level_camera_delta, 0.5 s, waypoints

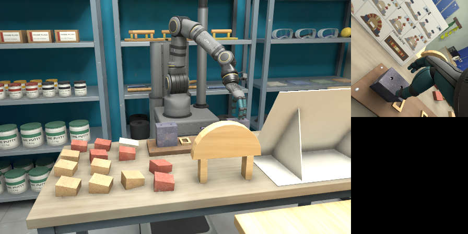R 232 298 987, -1 100 -1, 19 -1 -98, 61, tips 12 2 105, 18 76 106, 3 76 105. Base. Camera 423, 0 30 95, 100 1 0

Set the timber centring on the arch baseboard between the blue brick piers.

R429421315501505499501t500501500i500501500m500501500 B500500500
